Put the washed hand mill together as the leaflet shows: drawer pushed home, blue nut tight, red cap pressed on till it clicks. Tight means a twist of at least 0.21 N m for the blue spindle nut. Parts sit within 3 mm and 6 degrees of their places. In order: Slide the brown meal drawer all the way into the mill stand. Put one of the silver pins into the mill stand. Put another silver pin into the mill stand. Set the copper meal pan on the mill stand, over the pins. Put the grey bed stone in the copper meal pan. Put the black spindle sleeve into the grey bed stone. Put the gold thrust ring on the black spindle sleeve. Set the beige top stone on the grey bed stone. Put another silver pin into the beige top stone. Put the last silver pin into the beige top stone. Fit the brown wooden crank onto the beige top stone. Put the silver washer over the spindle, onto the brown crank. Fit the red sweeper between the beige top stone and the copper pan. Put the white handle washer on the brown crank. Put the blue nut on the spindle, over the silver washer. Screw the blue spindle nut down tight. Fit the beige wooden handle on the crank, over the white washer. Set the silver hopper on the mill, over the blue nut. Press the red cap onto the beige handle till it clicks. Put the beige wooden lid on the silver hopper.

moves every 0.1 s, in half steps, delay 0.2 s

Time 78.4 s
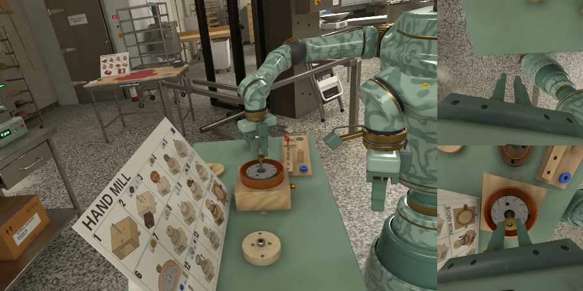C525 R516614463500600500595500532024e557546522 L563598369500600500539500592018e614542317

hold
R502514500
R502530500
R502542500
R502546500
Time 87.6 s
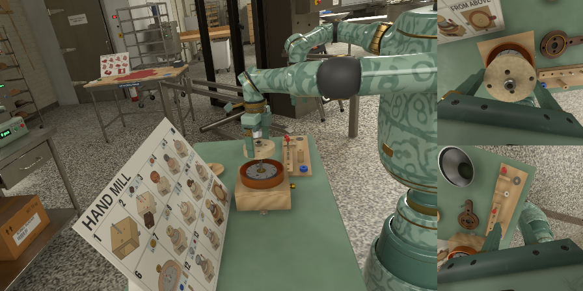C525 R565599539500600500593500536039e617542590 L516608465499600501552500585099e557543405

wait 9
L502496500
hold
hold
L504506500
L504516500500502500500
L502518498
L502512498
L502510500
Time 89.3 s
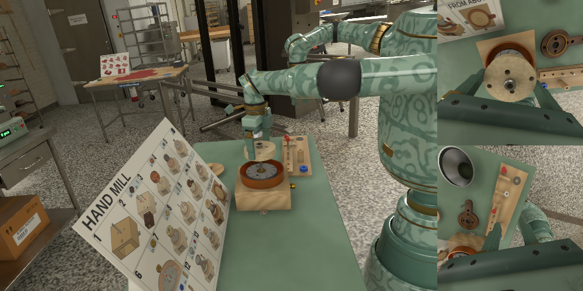C525 R565599539500600500593500536039e617542590 L516610465499600501553500585099e557545405

L502508500
L502504500
hold
hold
L502510500
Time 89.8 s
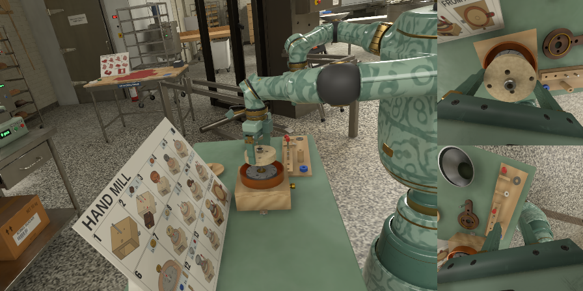C525 R565599539500600500593500536039e617542590 L516613465499600501553500585099e557547405

L502524500
L502538500
L502544500
L502534500500500500500
L502520500e500506504
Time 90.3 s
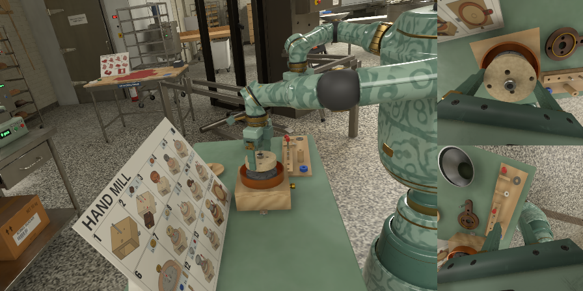C525 R565599539500600500593500536039e617542590 L516620465499600500553500585099e558550406

hold
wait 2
L504496500
hold
hold
L504498500500500500510
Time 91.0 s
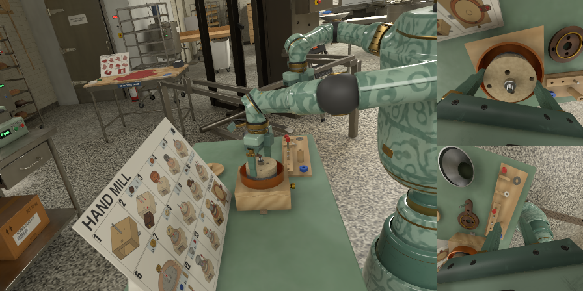C525 R565599539500600500593500536039e617542590 L516624465499600500553500585099e558552407

L504498500500500500509
hold
L500500498
hold
hold
hold
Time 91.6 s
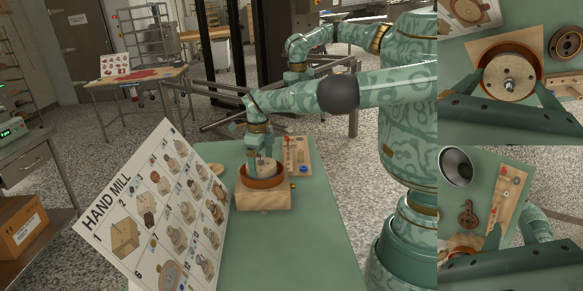C525 R565599539500600500593500536039e617542590 L516624465499600500553500585108e558552406

R493514486500502500483 L502478500
R483534473 L502454500
R470558455 L502424494
R462574444500502502500 L505406486
R457582436 L517406465500498500500
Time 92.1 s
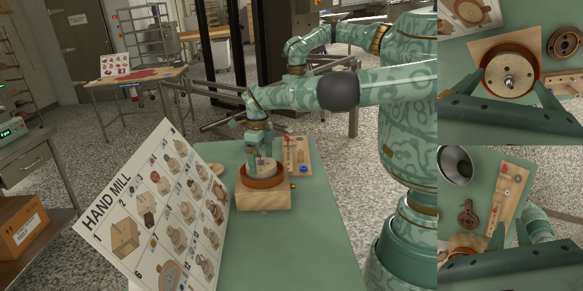C525 R562604535500600500594500535022e609542587 L517618465499600500553500585108e557547405

R457584436500502502500 L529420441
R457584436500502502500 L540448418500496498500
R459578440498502502500 L548474406500496498500
R466564449498502502500e444528454 L552492398498496498500
R476546463 L554498398498496498500
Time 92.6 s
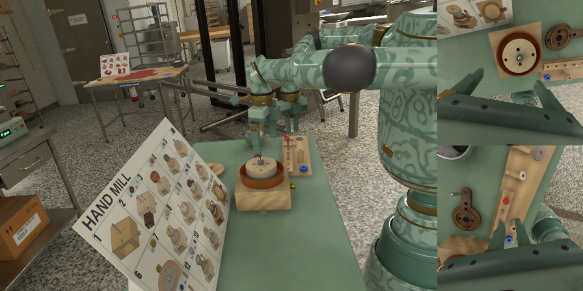C525 R552623520500600501594499533022e590546578 L522599454498600501551500586108e557535390

R485526479 L556500399500494496500
R493514488 L554500400500494496500
L554500398
L554502398498496498500
R500498500 L554502398498494498500
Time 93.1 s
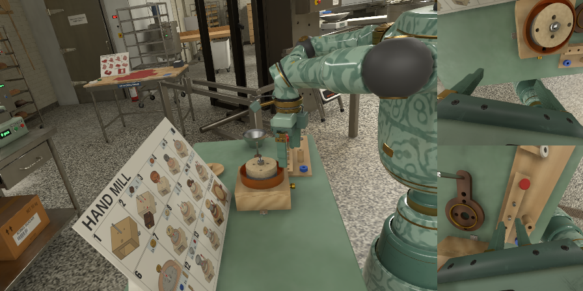C525 R546635512500600500595500533022e580552569 L536598425499600501547500588108e567531356

L554502398
L554500398498496498500
L554500398498496498500
L554500398498494498500
L552500400
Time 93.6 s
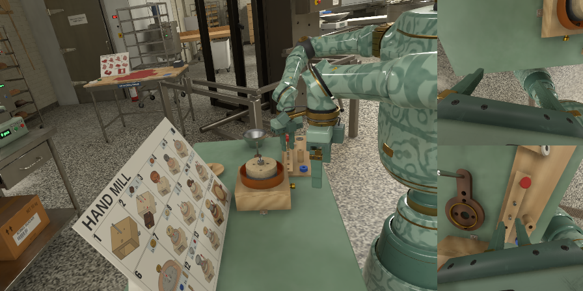C525 R546635512500600500595500533022e581552569 L548598401499600501544500590108e582533337

L550502406500496498500
L544502416500496498500
L533502436498496498500
L522500457
L511500479
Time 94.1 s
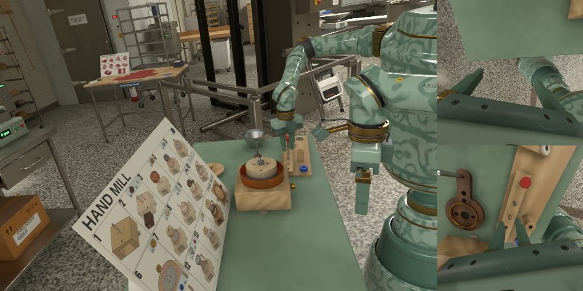C525 R546634512500600500595501533022e581552569 L561598377499600501540499591108e607539320

hold
hold
hold
hold
hold
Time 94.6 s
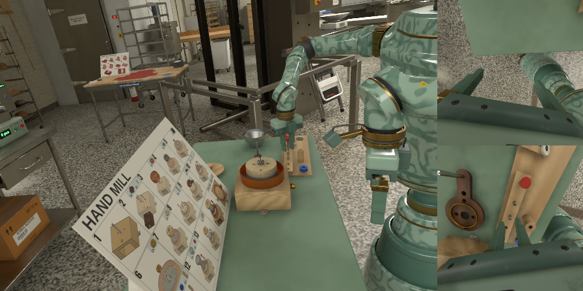C525 R546634512500600500595500533022e581552569 L564599371500600500540500592108e613541318

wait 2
R500512500
R500524500500502500500
R500534500
R500536502
R502530502
R500520500
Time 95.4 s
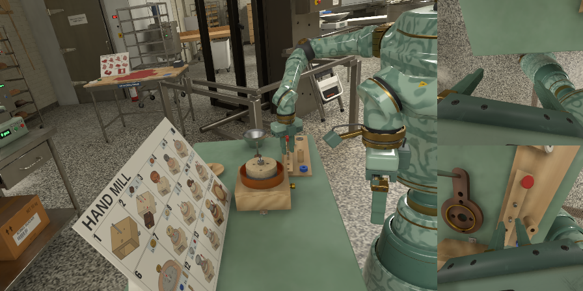C525 R546640512500600500595500532022e580555568 L564599371500600500540500592108e613541318

hold
hold
hold
R502500500500500502478
hold
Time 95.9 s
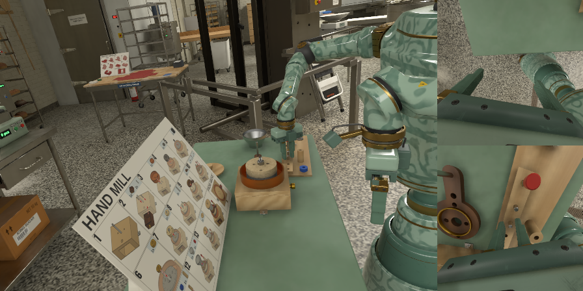C525 R546643512500600500595500532022e579557568 L564599371500600500540500592108e613541318

R502500500500500500500
hold
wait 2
R500476500
R496454494
R479434475
